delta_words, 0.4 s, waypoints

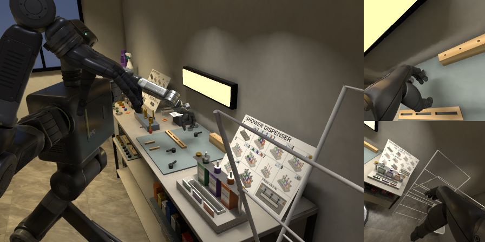R -160 187 551, 0 100 0, 97 0 24, 96, tips 15 -12 123, 21 106 124, 4 106 125, -13 107 122, -28 104 102. L 24 626 1462, 1 100 0, -72 0 -69, 43, tips 15 -18 124, 24 -76 125, 6 -76 126, -10 -40 66, -22 -39 60. Base. Camera 736, -1 37 93, 100 2 0

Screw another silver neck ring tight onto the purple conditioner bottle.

R right 0t500500500 L right 8 down 24 away 94 ccw 26 open 1t500500500i500501500m500500500r500500500l500500500 B500500500
